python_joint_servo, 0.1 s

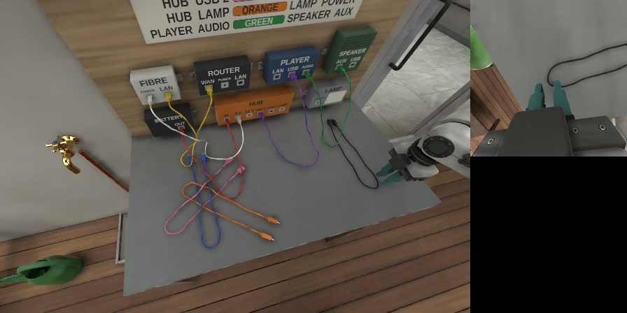R joints 99 70 -106 111 69 -82 -65, 654 -336 75, 1 7 -100, 99 -17 0, 19. Torso joints 494. Base. Head -14 57. Camera 510 178 602, 53 -13 -84, -24 -97 0
arm.servo_j([1.728, 1.215, -1.848, 1.931, 1.201, -1.423, -1.130])
arm.gripper.move(0.019)
torso.move(0.494)
base.move(0.000, 0.000, 0.000)
head.move(-0.244, 0.995)

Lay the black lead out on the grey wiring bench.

arm.servo_j([1.734, 1.179, -1.857, 1.910, 1.163, -1.415, -1.033])
